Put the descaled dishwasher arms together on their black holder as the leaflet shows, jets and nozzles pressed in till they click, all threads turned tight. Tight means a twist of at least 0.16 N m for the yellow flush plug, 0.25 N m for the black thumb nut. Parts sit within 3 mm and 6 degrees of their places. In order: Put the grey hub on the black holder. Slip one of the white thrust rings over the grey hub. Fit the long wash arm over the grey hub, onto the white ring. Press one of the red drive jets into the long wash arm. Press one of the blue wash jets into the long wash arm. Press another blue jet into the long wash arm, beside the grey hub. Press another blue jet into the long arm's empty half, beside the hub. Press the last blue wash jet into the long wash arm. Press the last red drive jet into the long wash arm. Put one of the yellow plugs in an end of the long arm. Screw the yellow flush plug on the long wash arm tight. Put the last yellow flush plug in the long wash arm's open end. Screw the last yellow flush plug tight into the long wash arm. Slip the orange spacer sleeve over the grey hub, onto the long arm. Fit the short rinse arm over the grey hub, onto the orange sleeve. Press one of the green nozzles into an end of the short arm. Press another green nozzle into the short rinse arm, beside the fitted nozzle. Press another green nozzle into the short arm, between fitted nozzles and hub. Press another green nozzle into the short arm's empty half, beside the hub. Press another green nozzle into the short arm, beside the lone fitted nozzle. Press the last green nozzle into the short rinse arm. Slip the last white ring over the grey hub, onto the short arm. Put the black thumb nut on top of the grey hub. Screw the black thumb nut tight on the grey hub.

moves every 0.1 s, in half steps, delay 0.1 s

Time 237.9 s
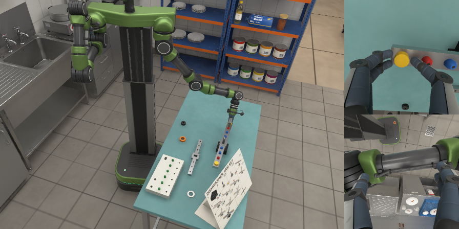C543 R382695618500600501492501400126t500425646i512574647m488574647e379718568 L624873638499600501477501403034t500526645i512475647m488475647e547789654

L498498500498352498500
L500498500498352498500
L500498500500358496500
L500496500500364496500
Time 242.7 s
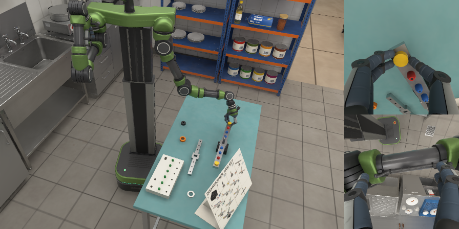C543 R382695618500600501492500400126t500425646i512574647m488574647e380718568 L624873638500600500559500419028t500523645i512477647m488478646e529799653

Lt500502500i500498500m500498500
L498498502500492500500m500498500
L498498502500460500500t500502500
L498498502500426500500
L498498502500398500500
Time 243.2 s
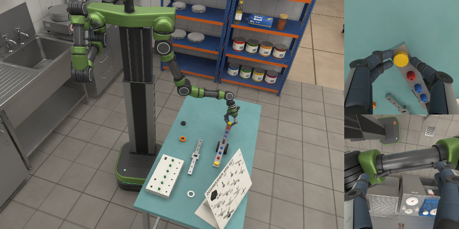C543 R382695618500600501492501400126t500425646i512574647m488574647e380718568 L624873638500600500564500423033t500525645i512475647m488476646e528799652

L498498502500396498500t500496500i500505500m500504500
L500498500500422498500
Li500505500
L500498500500482498500t500496500i500505500m500504500
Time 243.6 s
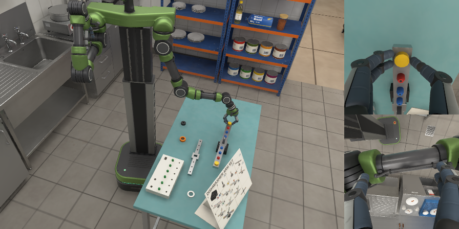C543 R382695618500600501492500400126t500425646i512574647m488574647e380718568 L624873638499600500594501465028t500523645i512478647m488478646e523801650

Lt500496500m500504500
L498498502t500501501i500501500m500501501
Lt500491497i500508497m500506498
Lt500481492i500516494m500513495
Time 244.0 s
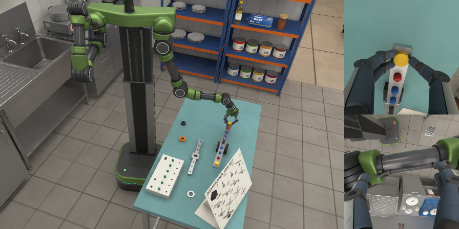C543 R382695618500600500492500400126t500425646i512574647m488574647e380718568 L624873638500600500596500473024t500522646i512481647m488481647e522802650

Lt500475487i500520491m500518492
Lt500476489i500520492
Lt500480491i500518493m500516494
L498498502500514500500t500484494i500515495m500512496
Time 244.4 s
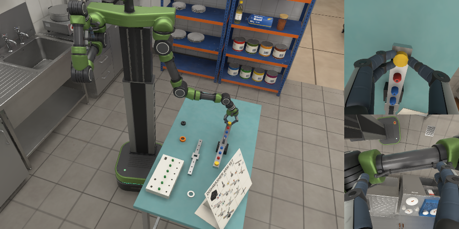C543 R382695618500600501492501400126t500425646i512574647m488574647e380718568 L624873638500600500596500473019t500519644i512482646m488482646e522802650

L498498502500536500500
L498496502500558500500
L498496502498570500500
L498498502498574500500
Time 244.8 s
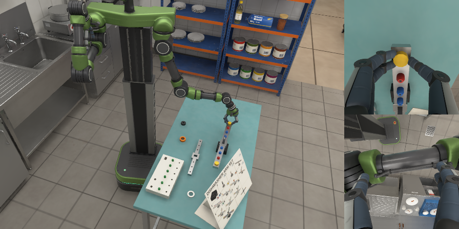C543 R382695618500600501492501400126t500425646i512574647m488574647e380718568 L624873638500600501589501454020t500519644i512482646m488482646e523801651

L498498502498576498500t500481492i500517494m500514495
L500496502498576498500t500479491i500519493m500516494
L498498502498576498500t500476489i500521491m500518493
L498498502500486500500
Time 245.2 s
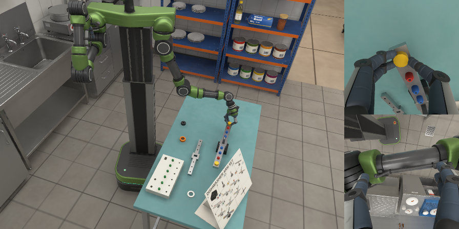C543 R382695618500600501492500400126t500425646i512574647m488574647e380718568 L624873638500600500563500423019t500519644i512482646m488483646e527800652

hold
Li500520492
hold
hold
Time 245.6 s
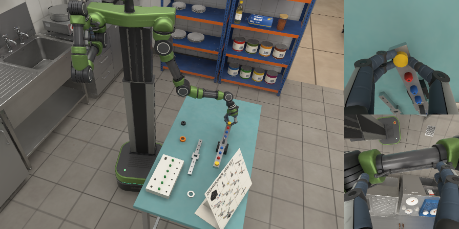C543 R382695618500600501492501400126t500425646i512574647m488574647e380718568 L624873638500600500571501429019t500519644i512483646m488482646e527800652

hold
L500498502t500484494i500513496m500512496
L500496502t500496499i500503499m500503499
L498494502t500501500i500499500m500499500
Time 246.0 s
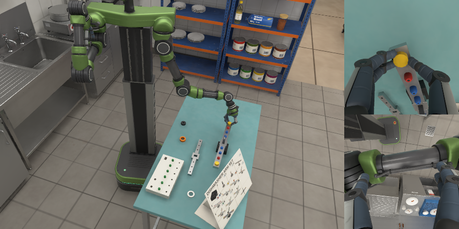C543 R382695618500600501492500400126t500425646i512574647m488574647e380718568 L624873638500600501571501430020t500519644i512482646m488482646e527800652

L496492502t500502500i500498500m500498500
L496480502t500503500i500497500m500498500
L496472502t500505500i500494500m500495500
L490474501498510496500t500507500i500493500m500494500
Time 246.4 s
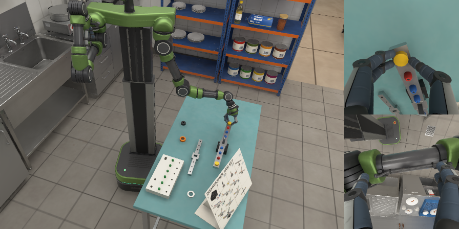C543 R382695618500600501492501400126t500425646i512574647m488574647e380718568 L624871638500600500572500430026t500522645i512479647m488479646e526800652

L478486502497524494500t500504501i500495500
L462496503497544488500t500510501i500489500m500489500
L448500505498562482500t500512500i500488500m500488500
L438502503498574478500t500510500m500490500
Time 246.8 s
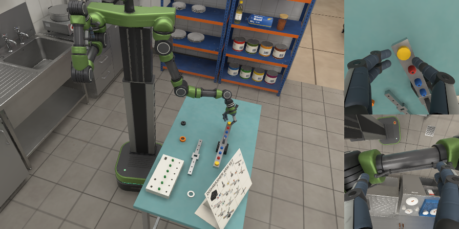C543 R382695618500600501492500400126t500425646i512574647m488574647e380718568 L621869638504600499561497420045t500532646i512470647m488470646e523801652

L434502504500578476500
L432502502502580476500
L432504504504580476500
L432504504508582475500
